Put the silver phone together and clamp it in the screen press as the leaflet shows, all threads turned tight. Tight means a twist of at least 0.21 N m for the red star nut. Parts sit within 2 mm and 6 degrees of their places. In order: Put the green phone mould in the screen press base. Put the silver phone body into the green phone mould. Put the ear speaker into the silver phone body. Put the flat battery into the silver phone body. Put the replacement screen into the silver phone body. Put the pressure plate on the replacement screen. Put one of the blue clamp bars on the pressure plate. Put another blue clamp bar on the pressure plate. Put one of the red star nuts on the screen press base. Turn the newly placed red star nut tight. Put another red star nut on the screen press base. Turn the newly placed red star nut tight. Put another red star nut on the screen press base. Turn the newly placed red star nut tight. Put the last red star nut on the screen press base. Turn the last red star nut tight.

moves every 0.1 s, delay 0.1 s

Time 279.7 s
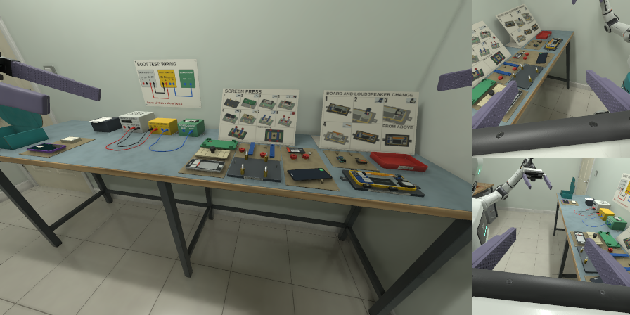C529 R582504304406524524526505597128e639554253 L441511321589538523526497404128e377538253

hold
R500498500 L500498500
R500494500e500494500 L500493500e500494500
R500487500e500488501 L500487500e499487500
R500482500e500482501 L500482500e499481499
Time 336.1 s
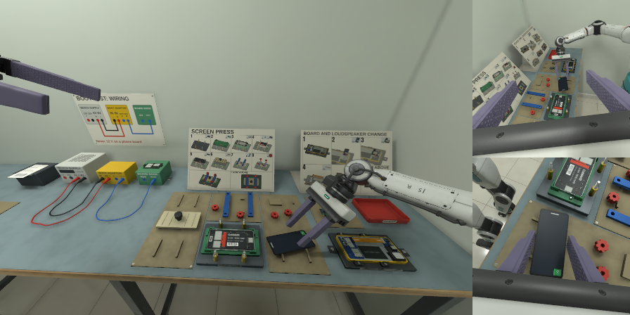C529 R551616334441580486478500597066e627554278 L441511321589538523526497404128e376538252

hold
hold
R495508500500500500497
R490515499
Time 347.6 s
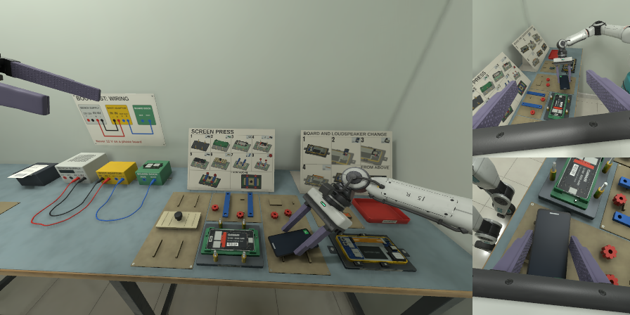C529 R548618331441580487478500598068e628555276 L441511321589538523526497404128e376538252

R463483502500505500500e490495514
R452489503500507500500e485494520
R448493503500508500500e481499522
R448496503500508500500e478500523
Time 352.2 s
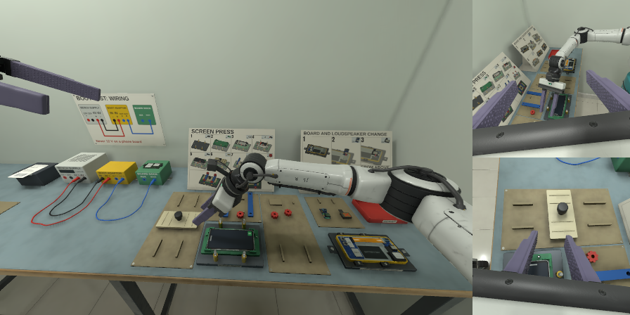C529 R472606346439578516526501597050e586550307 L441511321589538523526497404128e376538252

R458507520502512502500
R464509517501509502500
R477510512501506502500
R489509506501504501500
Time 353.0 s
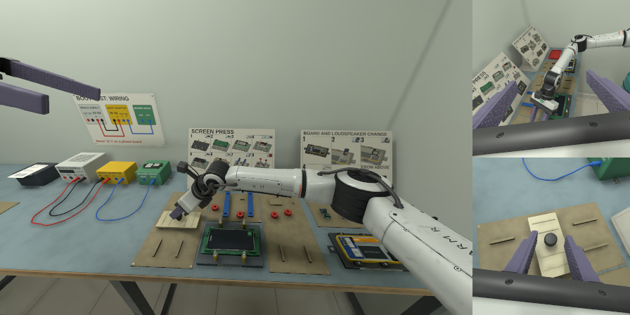C529 R453611355441576528543500590050e563553309 L441511321589538523526497404128e376538252

R499501500500500500495
R496507502
R492514504
R491518504
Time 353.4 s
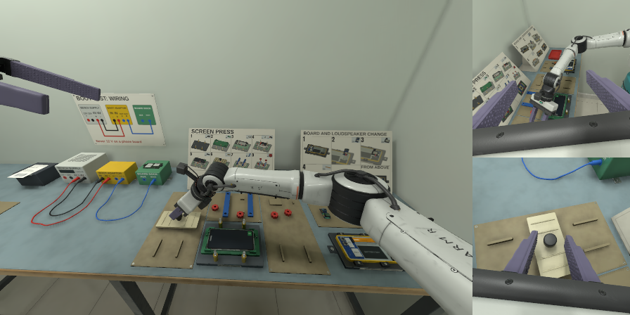C529 R452613356441576528543500590050e562553309 L441511321589538523526497404128e376538253

R494518503501500500495
R498513501
R500507500500500500495
R500503500
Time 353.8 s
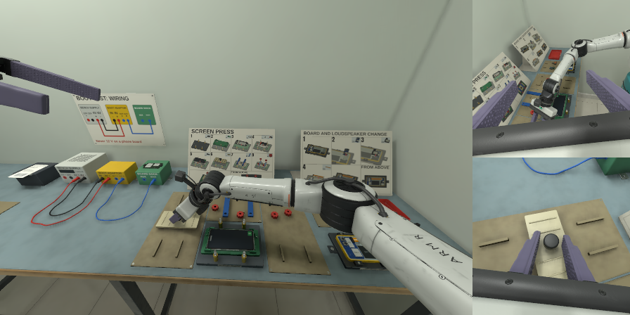C529 R450620357441576528542500591036e558557308 L441511321589538523526497404128e376538252

R500502500500500500497
hold
hold
R500500500500500500495
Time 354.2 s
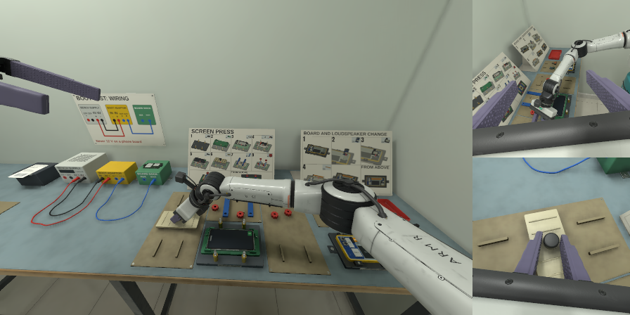C529 R450620357441576528542500591033e558558308 L441511321589538523526497404128e376538252

hold
R500500500500500500495
hold
R500500500500500500495
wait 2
R500488500
R501477500500500500504
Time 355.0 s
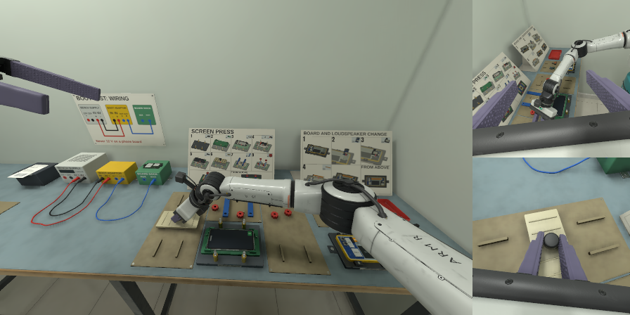C529 R450620357441576528542500591027e558558308 L441511321589538523526497404128e376538252

R508472497
R517474492
R528478488
R538483483
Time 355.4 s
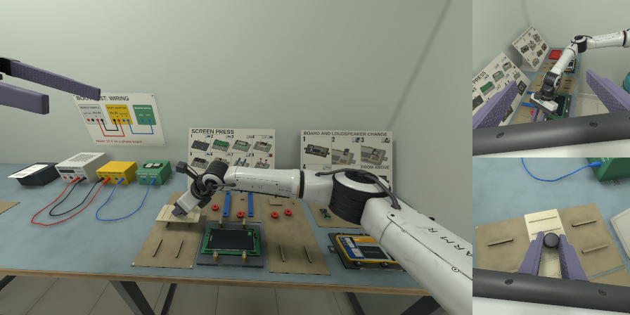C529 R454610355441576528543499590027e564552309 L441511321589538523526497404128e377538252

R543488480
R545491480e547492492
R545494480e548493488
R545498479e546496485
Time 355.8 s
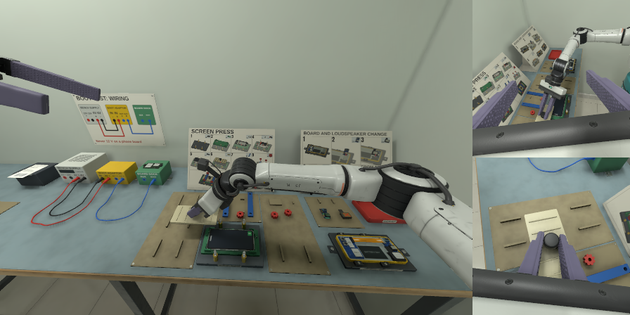C529 R469604348441575529543499590027e584548307 L441511321590538523526497404128e376538252

R545504479e544498482
R544509480
R537516484
R528523487
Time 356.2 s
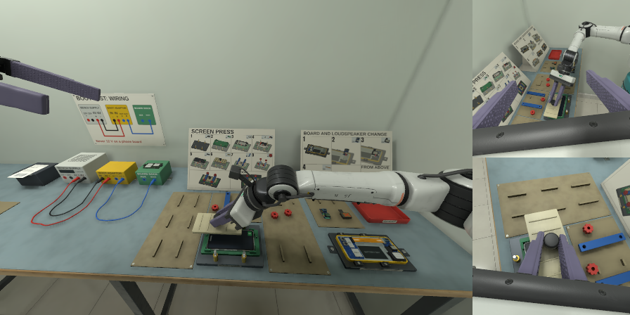C529 R492605338441575529543499590027e604548299 L441511321589538523526497404128e376538252

R515521493
R505514497
hold
R501502500
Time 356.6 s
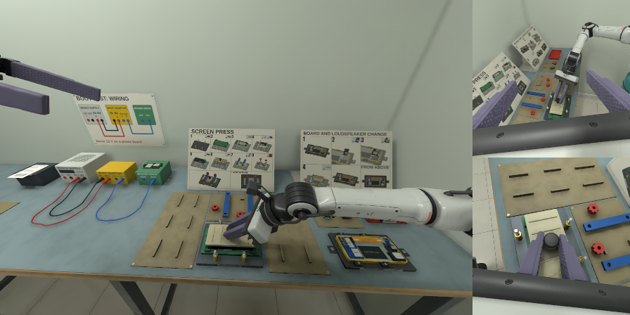C529 R499612334441575528542500591027e611551294 L441511321589538523526497404128e376538252

hold
R500500500
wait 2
R500501500
R500503500
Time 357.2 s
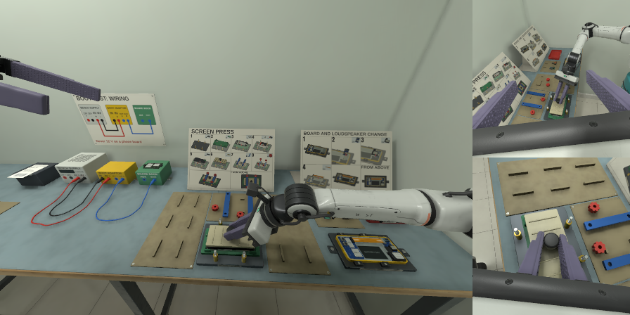C529 R499613334441576528542500591027e611552294 L441511321589538523526497404128e376538252

R500503500
R500502500
R500502500
R500502500
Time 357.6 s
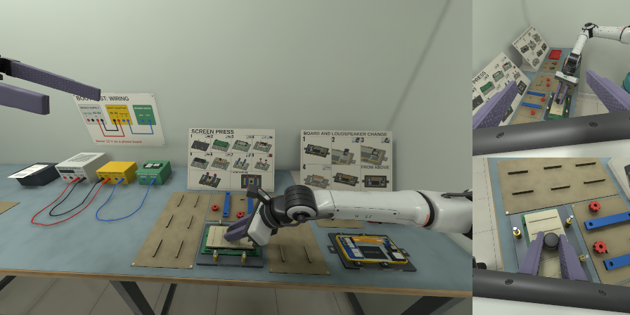C529 R499615334441576528542500591027e611552294 L441511321589538523526497404128e376538252

R500502500
R500502500
hold
hold
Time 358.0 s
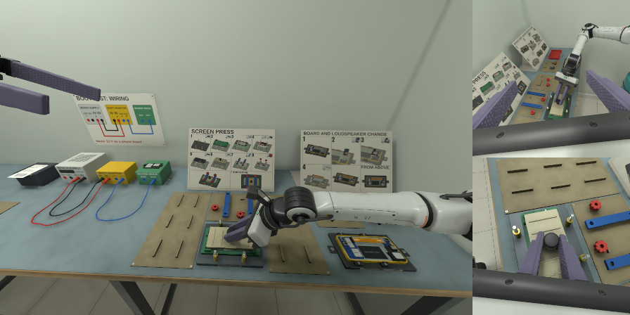C529 R499616334441576528542500591027e611553294 L441511321589538523526497404128e376538252

hold
R499500500500500500513
hold
hold
hold
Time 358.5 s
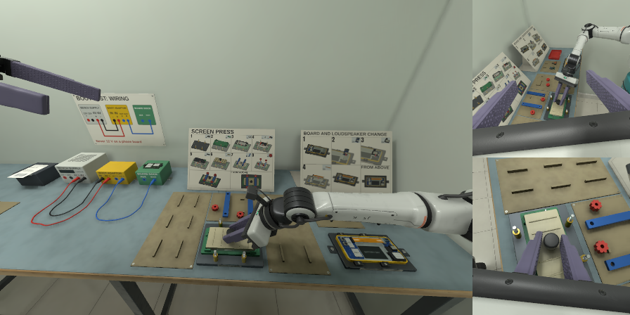C529 R499616334441576528542500591040e610553294 L441511321589538523526497404128e376538252

hold
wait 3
R501489499
R501478501500501500500
R503475508500506500500
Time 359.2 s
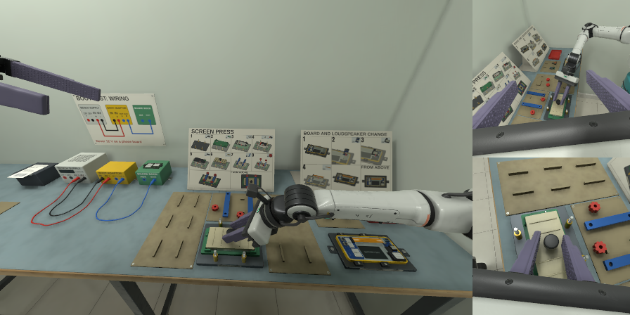C529 R499612334441576528543500591040e611552294 L441511321589538523526497404128e376538252

R507480517500513500500e498489502
R513491531500523499500
R518503541499532499500
R521510546499537500500
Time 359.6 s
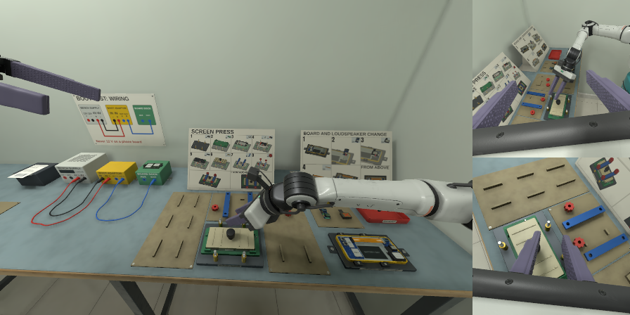C529 R504606344451576542565500576040e610548295 L441511321589538523526497404128e376538252

R523513548500538500500
R523516547500538499500e471510515
R523518544500538499500e464510516
R521519537500533500500e465512513
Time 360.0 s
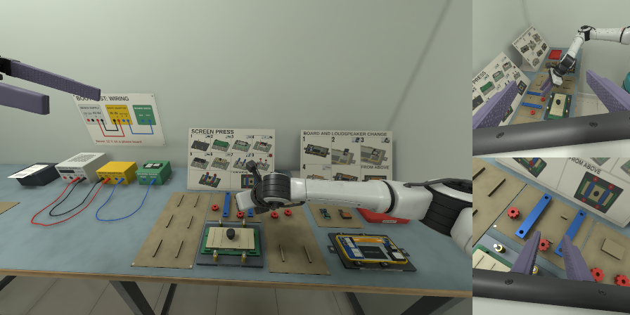C529 R514612365482577561596500528040e600553301 L441511321589538523526497404128e376538252

R517518529500526500500e471510509
R511514518500517499500
R505510508501508499500
R502506502
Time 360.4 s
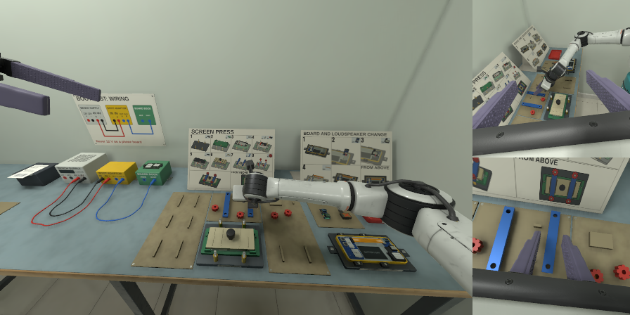C529 R520619376503577563600500495040e587557305 L441511321589538523526497404128e376538252

R501502501500501500500
hold
hold
hold
hold
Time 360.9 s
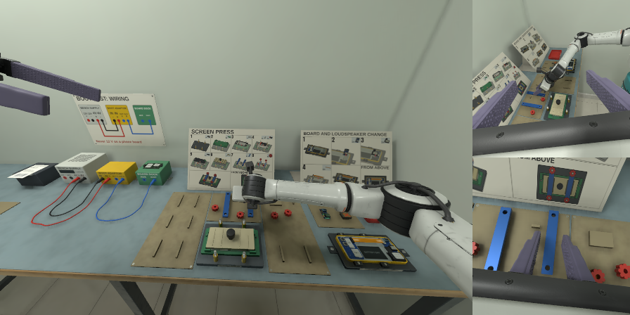C529 R521620376505577563600500492040e586558305 L441511321589538523526497404128e376538252

R501506506500499500495
R501512511
R501512509
R501508504500500500495
R500504501
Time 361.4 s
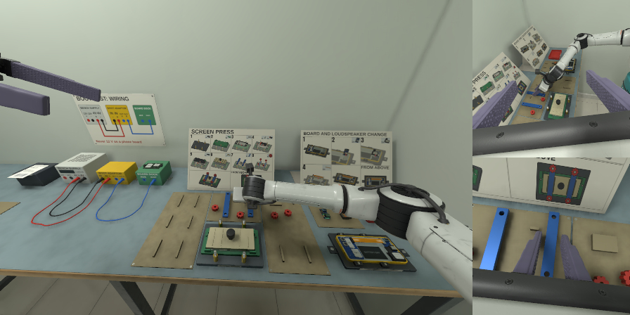C529 R521624380504577563600500493035e585560305 L441511321589538523526497404128e376538252

R500502500
hold
hold
R500500500500500500495
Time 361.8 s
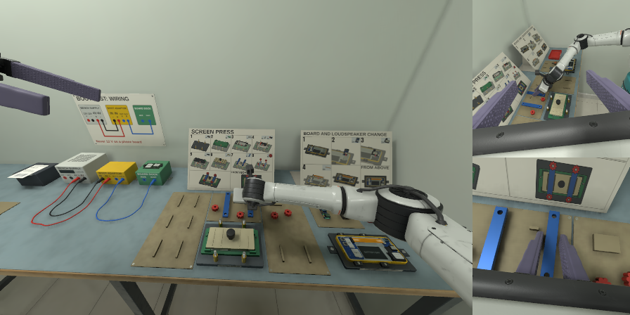C529 R521625380504577563600500493030e585560305 L441511321589538523526497404128e376538252

hold
R500500500500500500495
hold
R500500500500500500495
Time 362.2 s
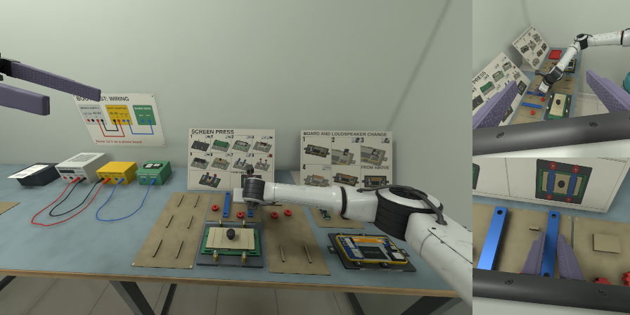C529 R521625380504577563600500493022e585560305 L441511321589538523526497404128e376538252

hold
R500500500500500500495
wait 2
R500487500
R500474499
R499469494
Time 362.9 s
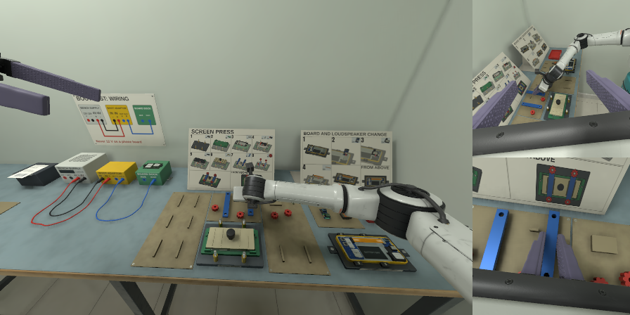C529 R521623380504577564600500493021e585559305 L441511321589538523526497404128e376538252

R497471487
R494476473
R492481460
R491485453500500500500e504492500
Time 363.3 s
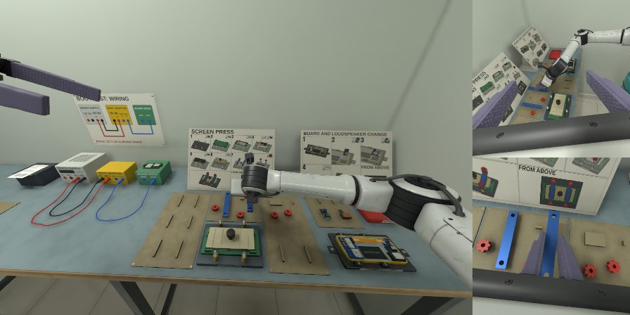C529 R519610371504577564600500494021e588554306 L441511321589538523526497404128e376538252

R490488451500499500500e500492501
R490493449
R490498450
R491506455499499499500
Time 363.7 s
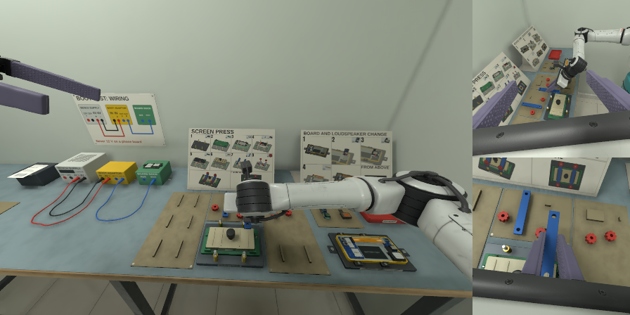C529 R515605349503577564600501495021e588552306 L441511321589538523526497404128e376538252

R492512462
R495513476
R498511490
R499507497
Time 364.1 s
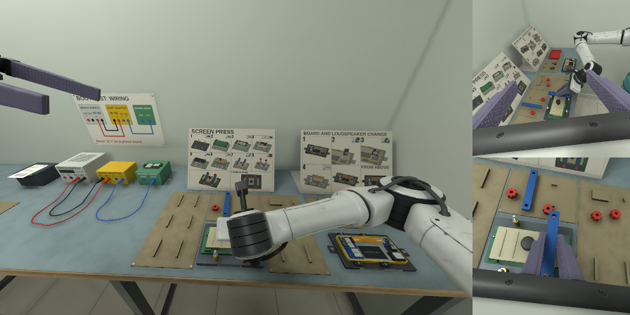C529 R512609335503577564600500496021e584555307 L441511321589538523526497404128e377538252

hold
hold
R500501501
R501503501
R501504500
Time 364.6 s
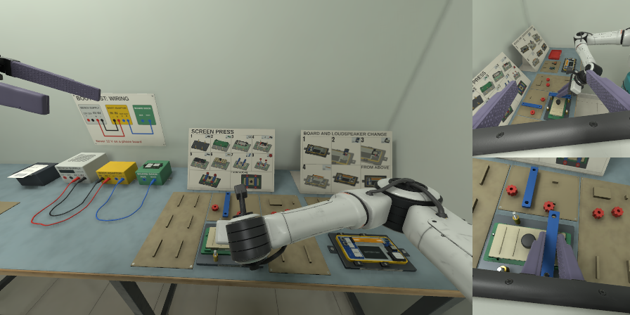C529 R511610335503577564600500496021e583556307 L441511321589538523526497404128e376538252

R500504500
R499506500
R499508500
R500509500
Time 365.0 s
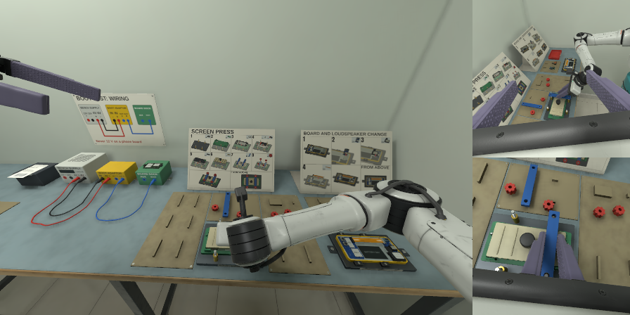C529 R512613335503577564600500496021e583558306 L441511321589538523526497404128e376538252

R500508500
R500506500
R500503500
hold
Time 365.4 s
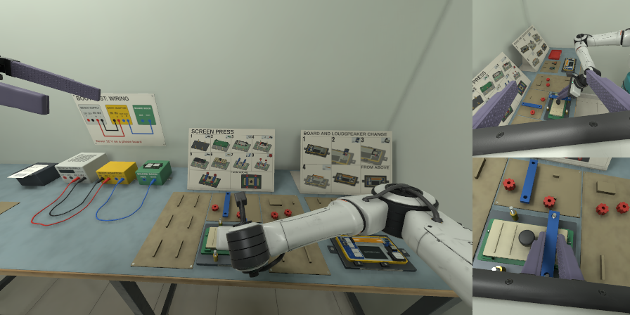C529 R512616335503577564600500496021e583559306 L441511321589538523526497404128e376538252

hold
R500501500500500500510
R500501500500500500508
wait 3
R500501500
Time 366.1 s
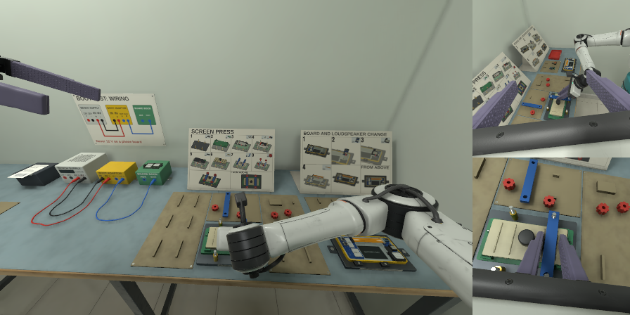C529 R512616335503577564600500496029e583560306 L441511321589538523526497404128e376538252

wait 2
R500489500
R500478501
R497473506e497484503
R494477513500500500511e495485503
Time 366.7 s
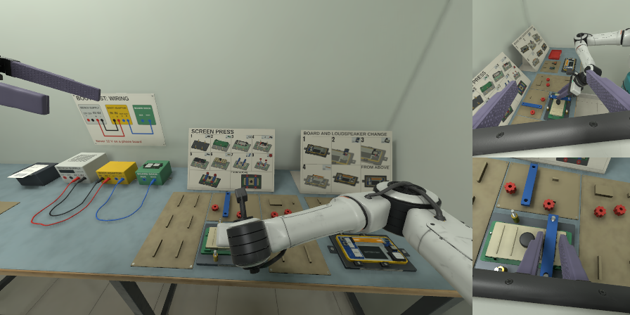C529 R512612335503577564600500496029e584557306 L441511321589538523526497404128e376538252

R490488525e493489503
R485499536
R482506542501500500500
R482510544
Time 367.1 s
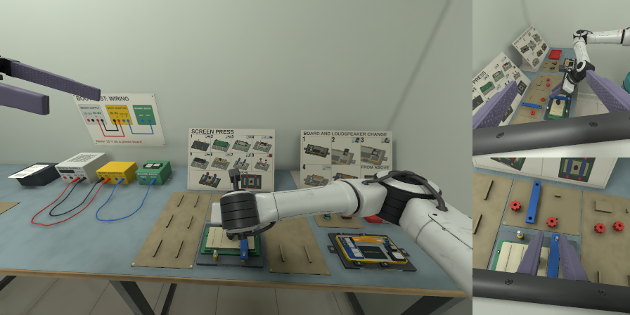C529 R507606346503577563600499496029e580553308 L441511321589538523526497404128e376538252

R482514544502500501500
R482516542
R483517537
R486516531
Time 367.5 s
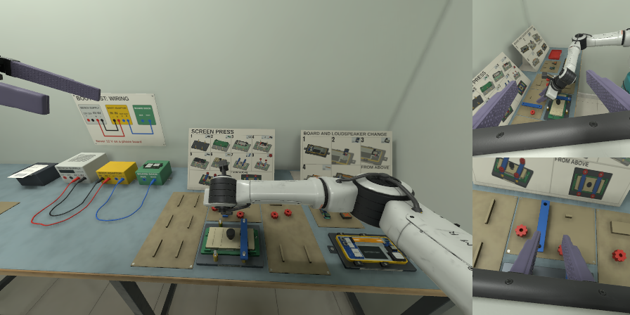C529 R500612365504576564600500495040e571555309 L441511321589538523526497404128e376538252

R492513519
R496510509
hold
hold
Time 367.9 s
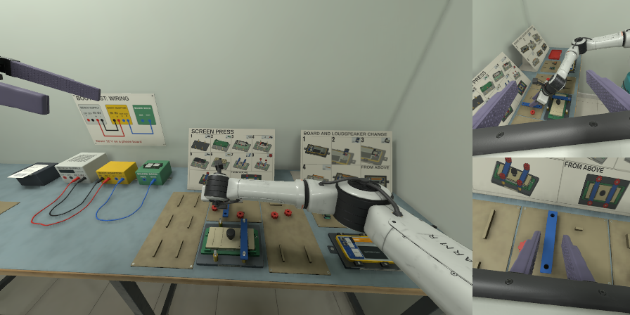C529 R496617374503576565600500495040e565558308 L441511321589538523526497404128e376538252

R500500500501500500500
R500501500
hold
hold
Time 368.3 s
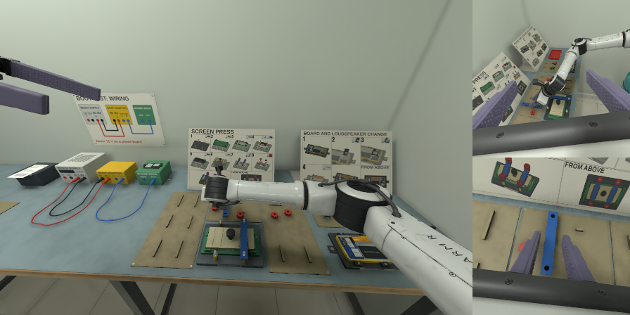C529 R496618375503576565600500495040e565558308 L441511321589538523526497404128e376538252

hold
R500506506500500500495
R500512512
R500512509
R500508504
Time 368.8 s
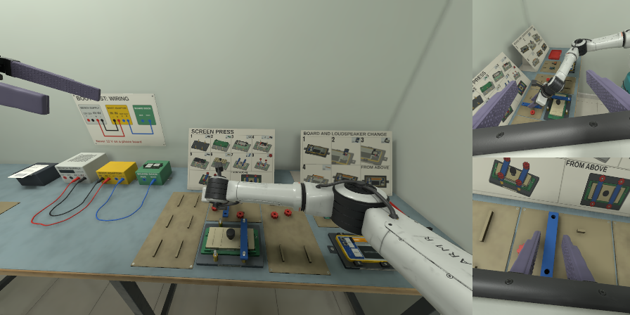C529 R496620377503576565600500495040e564560308 L441511321589538523526497404128e376538252

R500504502500500500495
R500502501
R500501500
R500500500500500500495
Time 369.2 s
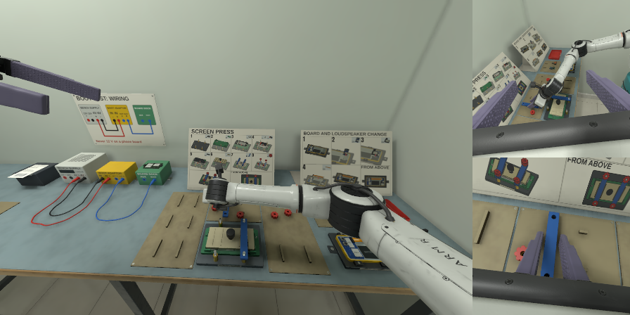C529 R496623378503576565600500495030e563561308 L441511321589538523526497404128e376538252

hold
R500500500500500500495
hold
R500500500500500500495
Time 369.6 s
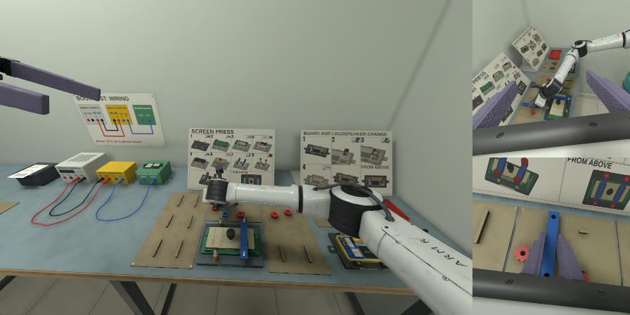C529 R496623378503576565600500495022e563561308 L441511321589538523526497404128e376538252

hold
R500500500500500500495
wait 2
R500488500
R500477499
R500471494
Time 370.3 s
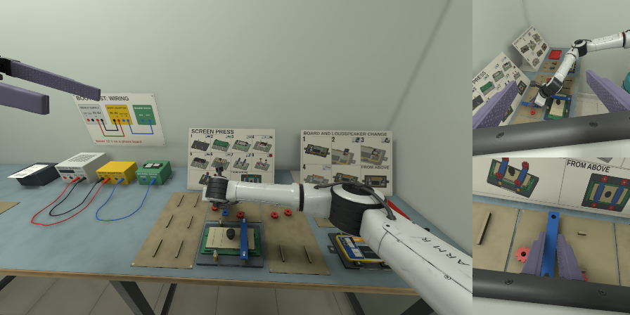C529 R495619378503576565600500495021e563560308 L441511321589538523526497404128e376538252

R499472488
R497476476e505486502
R496483463e506490501
R496489456e502494501
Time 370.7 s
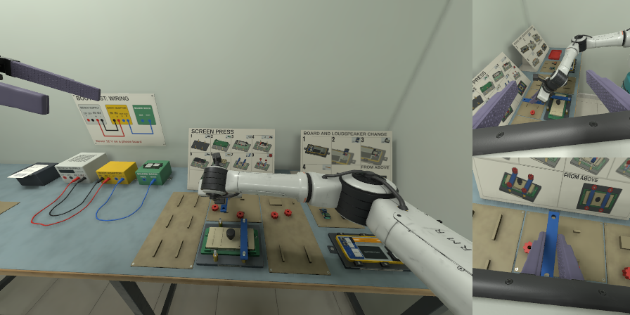C529 R495608370503576565600500495021e565554309 L441511321589538523526497404128e376538252

R495494453
R494499452
R494502453
R496506458e489503499
